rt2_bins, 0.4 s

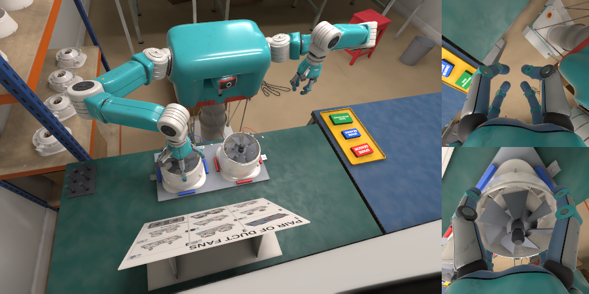R 470 -252 103, -1 0 -100, -100 4 1, 126, tips 0 -72 122, 75 0 121, 0 77 120, -74 0 122. L 303 266 180, 1 -1 -100, -6 -100 1, 31, tips 0 22 123, 22 0 123, 0 -22 123, -22 0 123. Base. Camera 846 -262 764, -50 20 -84, 28 96 6

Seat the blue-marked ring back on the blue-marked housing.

0 128 127 132 128 128 128 0 128 119 124 141 128 123 128 140 122 115 128 123 128 128 128 128 128 128 193 128 128 128 128 128 128 128 128 128 128 128 128 128 128 128
